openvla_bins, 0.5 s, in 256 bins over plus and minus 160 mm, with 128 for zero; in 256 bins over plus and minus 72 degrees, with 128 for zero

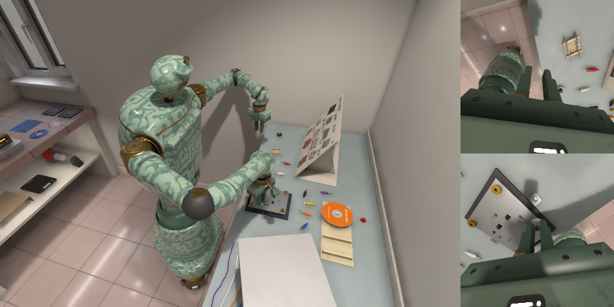R 123 192 989, 5 78 63, -75 45 -49, 11. L 154 -127 1293, 6 77 63, 73 39 -56, 21. Base. Camera 857, -5 -77 -63

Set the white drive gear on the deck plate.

151 89 177 128 127 128 17 128 128 128 128 128 128 48 128 128 128
